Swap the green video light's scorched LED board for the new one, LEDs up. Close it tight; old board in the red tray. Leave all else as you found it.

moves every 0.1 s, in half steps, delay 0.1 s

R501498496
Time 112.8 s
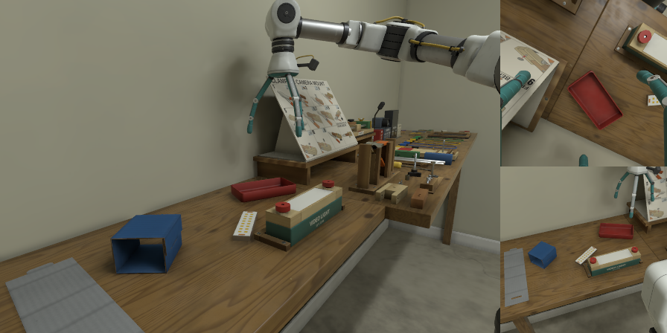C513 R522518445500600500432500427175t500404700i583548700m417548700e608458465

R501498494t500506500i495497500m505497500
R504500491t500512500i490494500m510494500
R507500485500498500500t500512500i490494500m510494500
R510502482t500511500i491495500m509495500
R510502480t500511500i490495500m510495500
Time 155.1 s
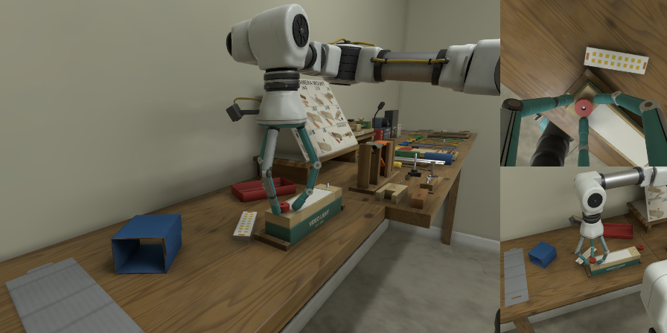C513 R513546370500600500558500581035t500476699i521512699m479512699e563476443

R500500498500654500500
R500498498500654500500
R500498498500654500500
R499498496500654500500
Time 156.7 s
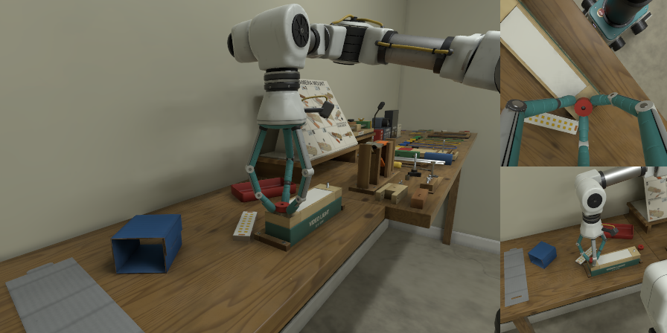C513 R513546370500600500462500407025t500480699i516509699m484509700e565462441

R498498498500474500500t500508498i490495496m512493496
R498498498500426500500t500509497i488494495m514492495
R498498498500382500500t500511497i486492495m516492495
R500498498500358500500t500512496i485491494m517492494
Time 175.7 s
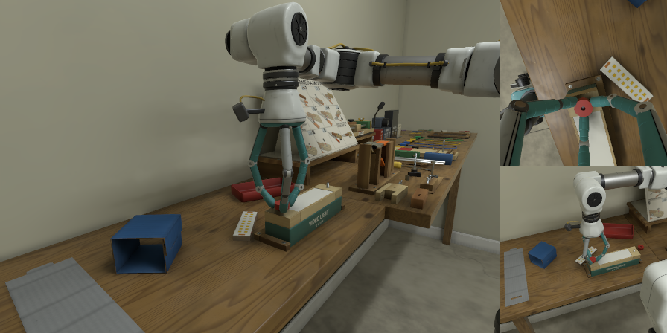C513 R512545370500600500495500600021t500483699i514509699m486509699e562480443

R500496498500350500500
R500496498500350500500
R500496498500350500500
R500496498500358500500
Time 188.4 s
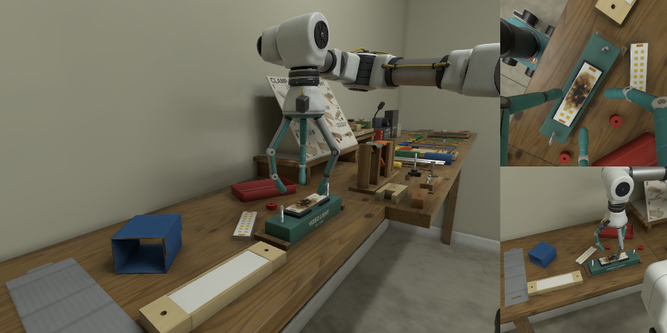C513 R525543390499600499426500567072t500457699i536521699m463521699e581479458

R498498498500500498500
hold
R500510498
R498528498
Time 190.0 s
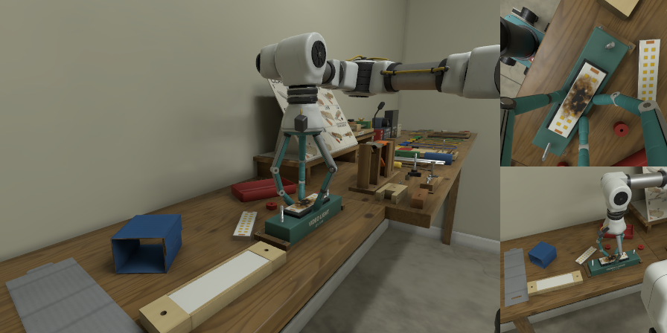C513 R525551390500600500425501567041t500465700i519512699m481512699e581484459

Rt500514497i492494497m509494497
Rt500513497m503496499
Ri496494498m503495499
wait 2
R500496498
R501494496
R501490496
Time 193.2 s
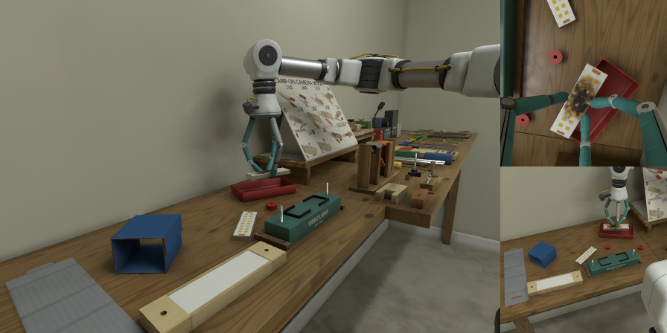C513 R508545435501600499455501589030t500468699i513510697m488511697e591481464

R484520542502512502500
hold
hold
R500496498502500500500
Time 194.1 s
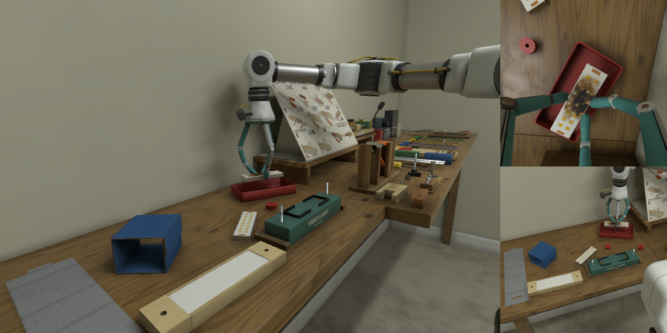C513 R506549443500600500461500592030t500468699i513510697m488511697e591483464

R501554496t500509498i497493498m501496499
R503538496t500503500i499498500m500499500
R502522498t500499500i501500500m499500500
Rt500499500i501501500m499501500
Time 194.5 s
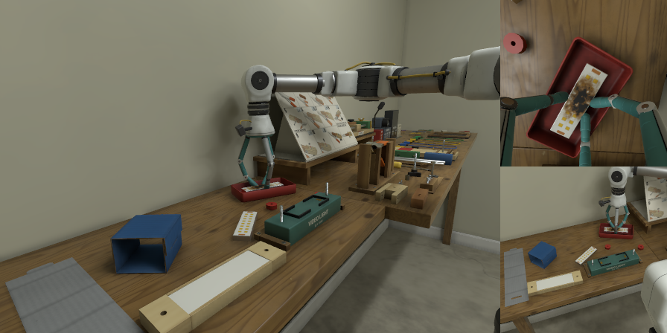C513 R506559442502600502463499593031t500467699i513510697m488511697e591487464

Rt500499500i502501500m498501500
Rt500498500i503501500m497501500
Rt500494500i508503501m493503501
Rt500493500i512505501m487505501
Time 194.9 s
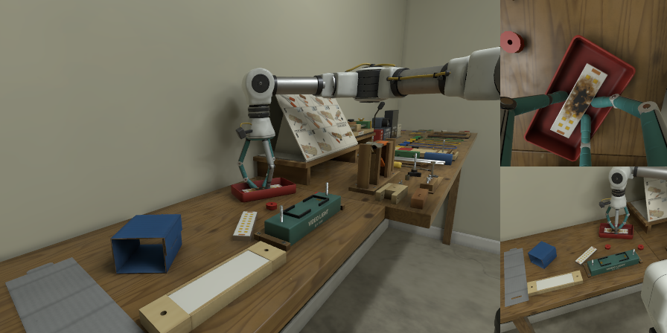C513 R506560443502600502463499593035t500466699i515512697m486512697e591488464

Rt500493501i511505502m488504502
Rt500495500i508503501m491503501
R499482496t500500501i505503501
R498454498t500504500
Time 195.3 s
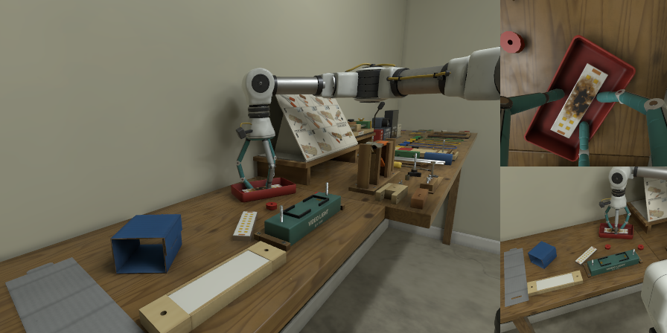C513 R506560442502600502463499593055t500460699i526515699m473516699e591488464

R493426474500486500500t500503500i506504500m496502500
R485416432500462500500
R476428385500438500500i503502500
R468452353500424500500
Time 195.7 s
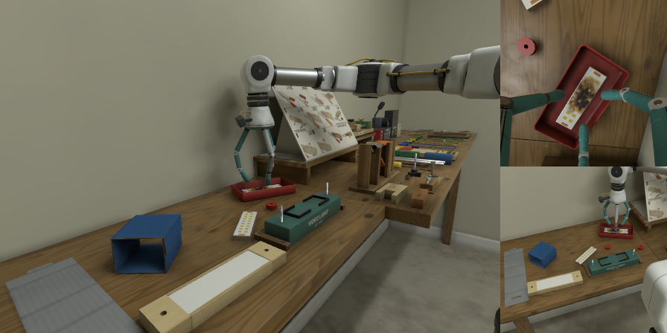C513 R505551439501600502456499590063t500462699i533519699m468519699e589484463

R462476338498418500500
R461496333498418500500
R463510336498420500500
R466520342498424500500
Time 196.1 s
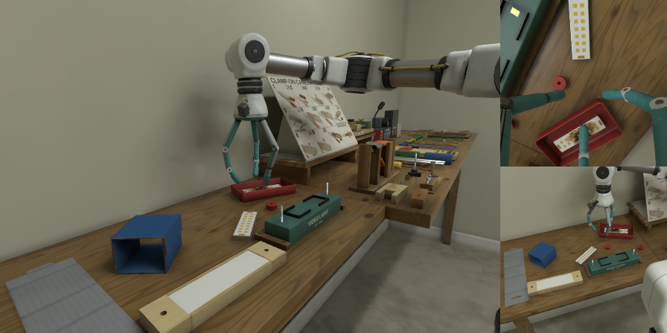C513 R500545417501600502425499566064t500461699i534520699m468519699e576481455

R470530364498432500500e430512440
R474538391496444499500
R484534426498460502500
R492522460498478502500
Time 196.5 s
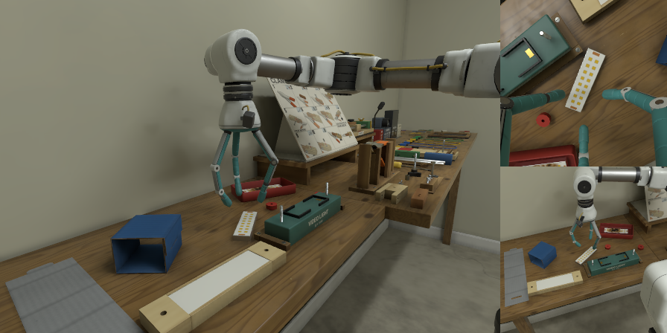C513 R493550390501600501403500524064t500461699i534520699m468519699e563483444

R497508483
hold
hold
R500498498500500500500
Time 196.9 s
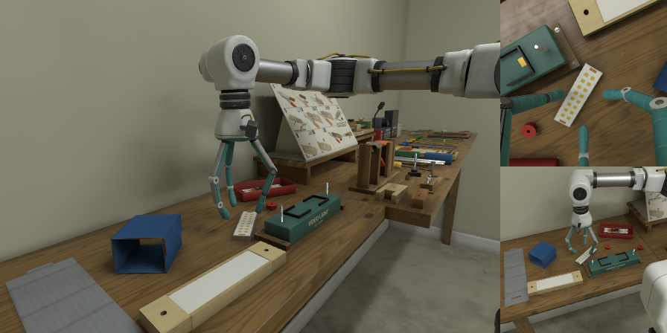C513 R492553385500600500401500514064t500461699i534520699m468519699e561484442

R502502498
R502516498
R504534499
R504544499
R502542498t500502500i498499500m502499500
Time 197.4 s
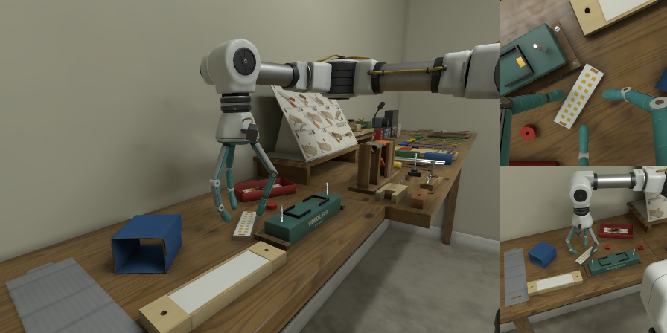C513 R493555385500600500401500514064t500461699i534520699m468519699e561486442

R502528498t500508500i493496500m507496500
Rt500512500i490494500m510494500
Rt500512500i490494500m510494500
Rt500499500i490494500m509495500
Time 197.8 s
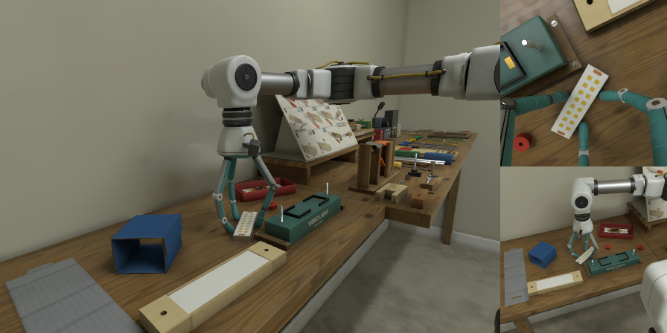C513 R493561386500600500401500514050t500469699i528516699m473516699e561489443

Rt500503499i497497499m503497499
R498500498t500511497i492494497m509493497
Rt500520495i488491495m513490495
Rt500519495i487489495m513488495
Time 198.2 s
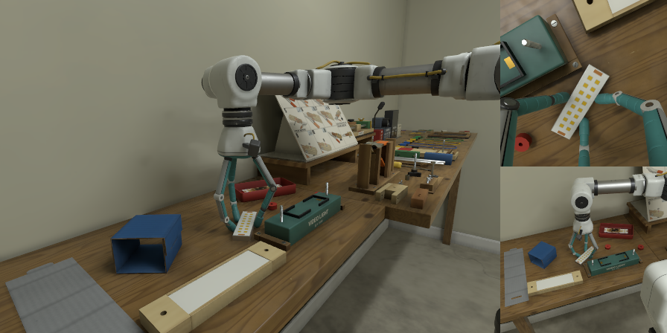C513 R493561386500600500401500514040t500470699i521513699m480513699e561489443

R501490496t500520495i488487496m514485495
R501482496t500518495i490486496m510485495
R501468496i492486496m509485495
R500462498t500519495m508484495
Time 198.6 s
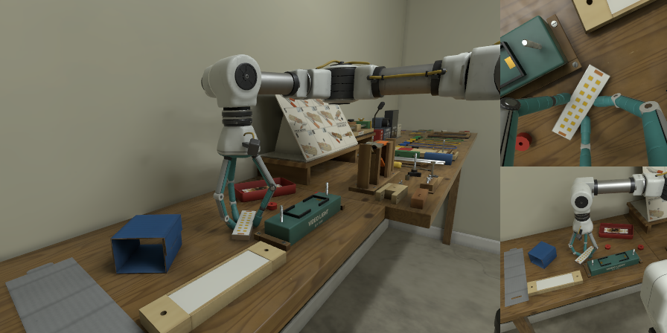C513 R493560386500600500401500514034t500472699i517513698m484513698e561488443

R500468498
Ri493486496m507484496
hold
Ri495485497m506484496
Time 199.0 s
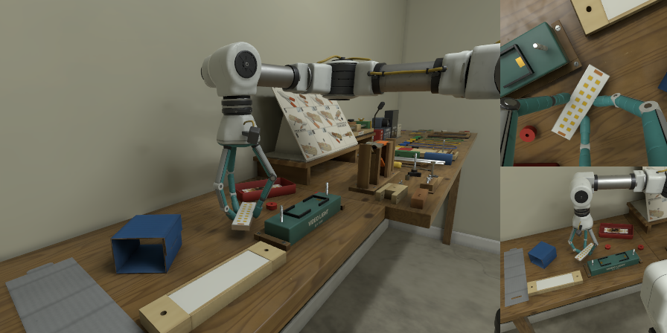C513 R493555386500600500401500514034t500471699i517512698m483512698e561486443

hold
hold
R504474499500510500500i496486497m505483496
R514452503500522500500
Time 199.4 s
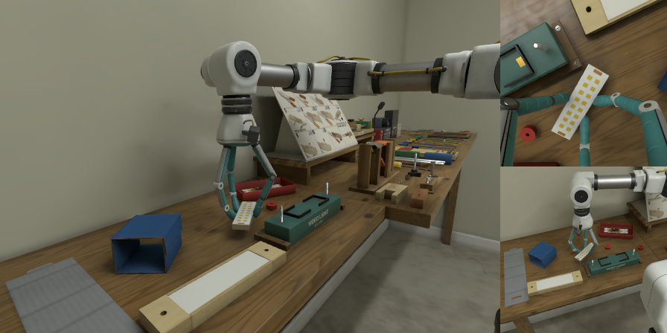C513 R493555386500600500401500514035t500471699i517512698m483512698e561486442

R542428512500540500500
R573424524500554500500i497485497
R599438538500562500500
R612460540500562498500
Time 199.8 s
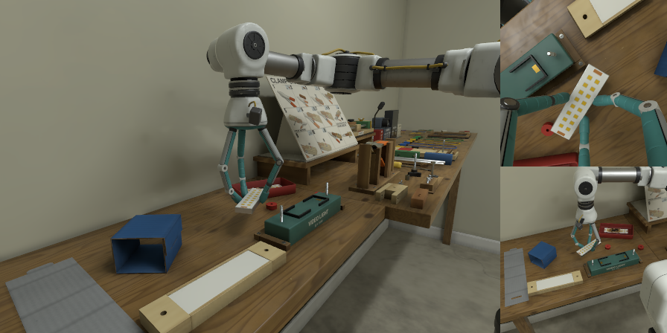C513 R497547387500600500404500529035t500470699i518511698m483511698e565481446

R605486537500554498500
R586500529500544498500
R552504516500528498500
hold
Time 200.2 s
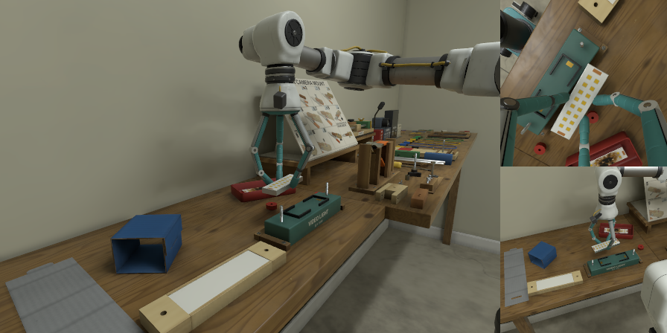C513 R516541394499600500421500561035t500470699i518511698m483511698e579479457

R506500499
R501500496500502498500
hold
hold
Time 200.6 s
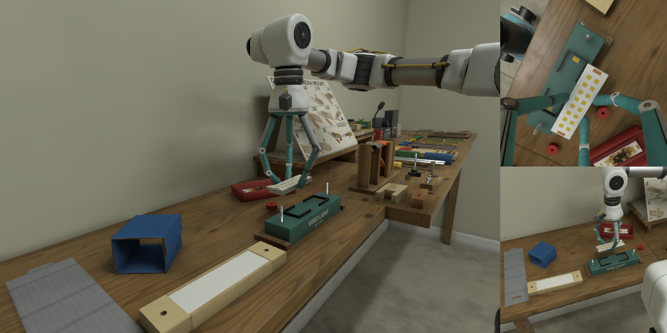C513 R519542396500600500425500566035t500470699i518511698m483511698e581479458

hold
R523504478499500506500
R540510461499502514500m504484497
R545524458499502516500
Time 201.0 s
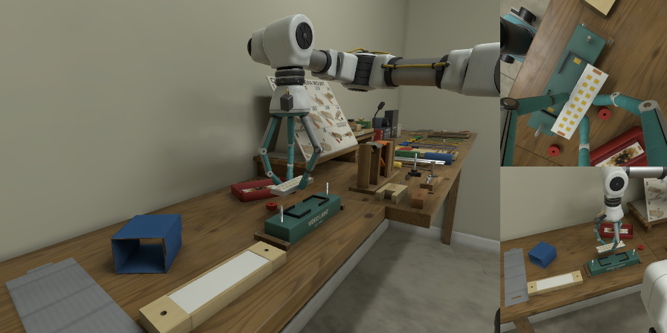C513 R520543394499600500426500567035t500470699i518511698m483511698e581480458

R534532470499502514500
R518534483
R508526491
R503514496
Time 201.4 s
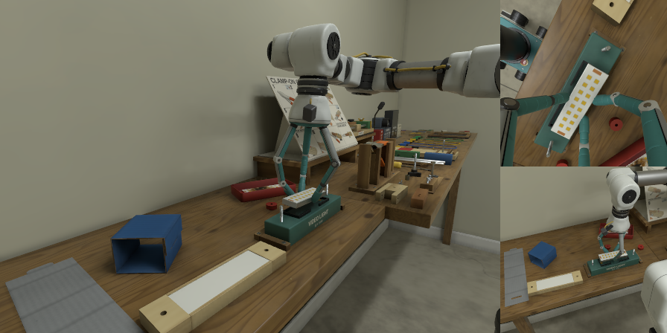C513 R525548390491600499427494568035t500470699i518511698m483511698e584482460

R502506498
R502500500
R504500503
R502500498505500497500
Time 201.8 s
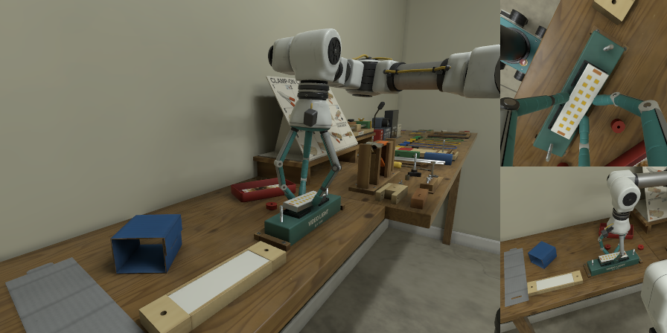C513 R526549390491600499427494568035t500470699i518511698m483511698e585484461

R501504496507500493500
R499502494507500493500
hold
R503498494
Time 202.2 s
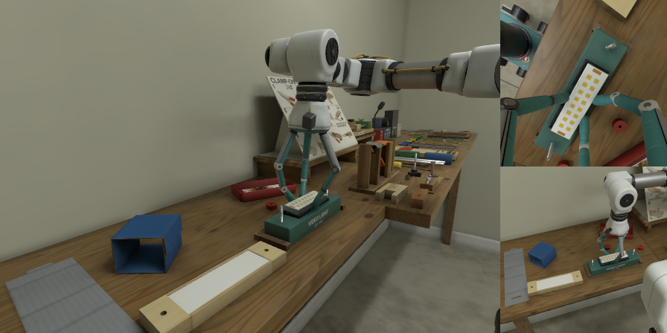C513 R526550390494600502426494567035t500470699i518511698m483511698e583483459

R503498493500500498500
R501500494493500493500
R498502498488500488500
R496502499488500488500
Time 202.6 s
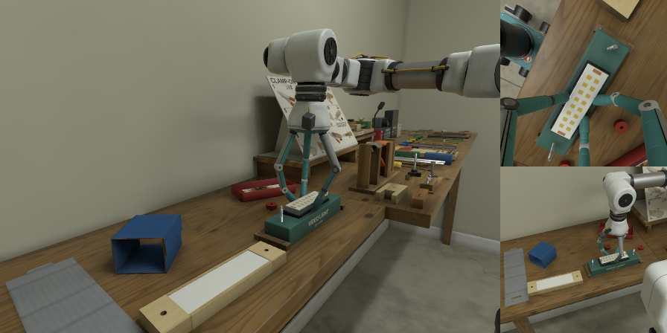C513 R526550389497600501426497567035t500470699i518511698m483511698e582483459

R496504499
hold
hold
hold
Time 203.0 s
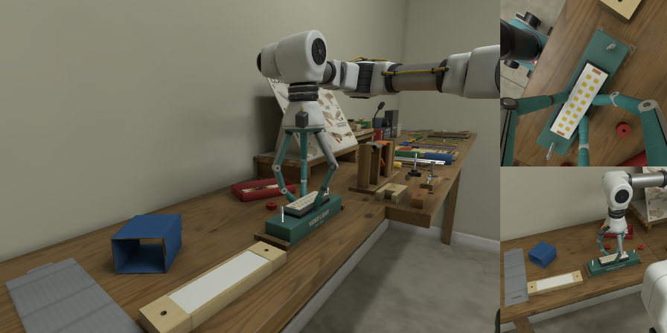C513 R526550389501600497426503567035t500469699i518510698m483510698e582485459

R499484496
R501466494t500523494i497487497m504486497
R516452483502500500500e500468498
R530452471504498501500e500464498
R540466461506498501500
